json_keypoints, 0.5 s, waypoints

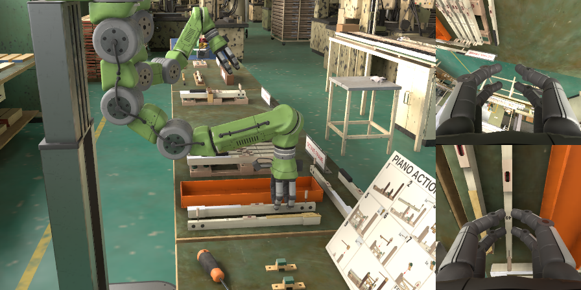R 522 -241 37, 1 0 -100, 1 100 0, 6, tips 18 -10 146, 18 11 146, -18 11 146, -18 -11 145. L 468 463 310, 52 -24 -82, 4 96 -26, 21, tips 18 18 146, 18 -19 147, -18 -19 146, -18 19 146. Base. Camera 218 -1373 634, 9 94 -34, 99 -10 0
{"right": {"points": [520.9, -241.1, 157.4, 521.5, -254.1, 37.5, 521.8, -228.4, 37.4], "thumb": [18.5, -10.5, 145.9], "index": [18.4, 11.2, 146.0], "middle": [-18.4, 11.0, 145.5], "ring": [-18.4, -10.7, 145.3]}, "left": {"points": [404.8, 491.5, 408.3, 468.4, 482.5, 304.8, 466.9, 442.6, 315.7], "thumb": [18.5, 18.4, 146.3], "index": [18.4, -18.9, 146.5], "middle": [-18.4, -18.5, 146.3], "ring": [-18.4, 18.9, 146.5]}, "base": [0.0, 0.0, 0.000]}

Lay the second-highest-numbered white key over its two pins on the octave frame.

{"right": {"points": [521.1, -241.4, 240.0, 521.5, -251.7, 120.0, 521.9, -231.7, 120.0], "thumb": [18.4, 16.4, 129.5], "index": [18.4, -27.1, 120.3], "middle": [-18.4, -25.1, 121.3], "ring": [-18.4, 25.0, 121.5]}, "left": {"points": [404.3, 491.8, 408.3, 467.9, 482.6, 304.9, 466.4, 442.9, 315.7], "thumb": [18.5, 18.6, 146.3], "index": [18.4, -18.6, 146.4], "middle": [-18.4, -19.0, 145.8], "ring": [-18.4, 19.3, 145.7]}}
